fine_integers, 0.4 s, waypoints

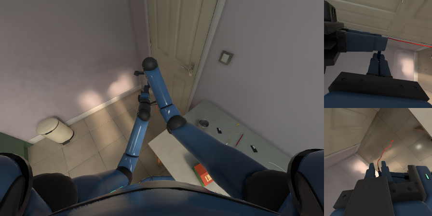R 677 52 1161, 38 0 -93, -93 0 -38, 21. L 673 99 1152, 100 0 3, 3 0 -100, 7. Base. Camera 105 -1 1658, 61 -1 -79, -1 -100 0
67745,5180,116051,-20095,20099,-3983,2139,67317,9859,115154,-11869,11836,-12268,740,0,0,0

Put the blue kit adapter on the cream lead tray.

67560,4386,116462,-20097,20096,-3977,2162,67320,9882,115158,-11875,11827,-12261,0,5,3,2
